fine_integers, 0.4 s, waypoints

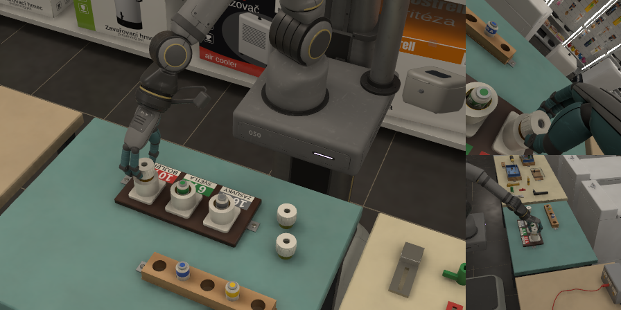R 453 -143 927, 0 0 -100, 98 -20 0, 26, tips 12 19 104, 18 59 105, 4 57 105. Base. Camera 1153 365 1775, -65 -31 -69, -43 90 0
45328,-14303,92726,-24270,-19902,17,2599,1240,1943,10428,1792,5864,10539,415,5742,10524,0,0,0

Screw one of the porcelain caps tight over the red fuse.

45374,-14235,92534,-27862,-14465,-18,1144,1616,4172,9742,1668,4402,10121,434,4912,10239,2,4,4
